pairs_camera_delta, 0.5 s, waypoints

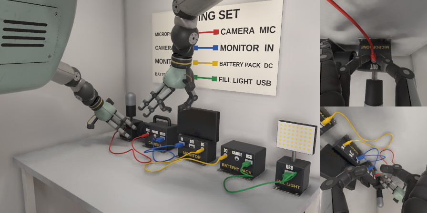R 45 14 913, -10 90 43, -92 8 -38, 23, tips 0 -21 129, 23 103 129, 0 20 131, -23 103 129. L -171 89 1267, 52 64 57, -63 -16 76, 9, tips 0 13 144, 23 -88 140, 0 -14 147, -23 -78 146. Base. Camera 395, 0 -98 -20

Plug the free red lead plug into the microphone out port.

R: position x=-1 y=+0 z=+0 rotation rx=+0.0 ry=+0.0 rz=+0.1 grip=-1 thumb thumb_x=+0 thumb_y=+0 thumb_z=+0 index index_x=+0 index_y=-1 index_z=+0 middle middle_x=+0 middle_y=+1 middle_z=-1 ring ring_x=+0 ring_y=+0 ring_z=+0 | L: position x=-2 y=-44 z=-78 grip=+19 thumb thumb_x=+0 thumb_y=+10 thumb_z=+1 index index_x=+0 index_y=-12 index_z=-10 middle middle_x=+0 middle_y=-8 middle_z=+0 ring ring_x=+0 ring_y=-22 ring_z=-14 | base forward=+0 left=+0 turn_left=+0.0
